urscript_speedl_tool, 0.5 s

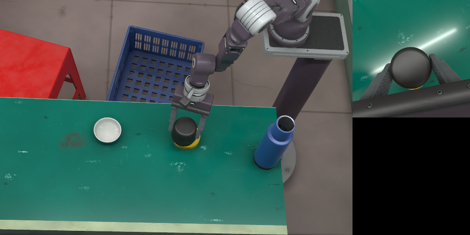R 168 1564 744, -9 94 -34, -97 0 25, 72. Camera 1658, 8 89 45, 100 -9 0

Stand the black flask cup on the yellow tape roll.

speedl(in_tool([-0.044, -0.009, 0.054, 0.00, 0.00, 0.00]), a=5)
rq_move(111)
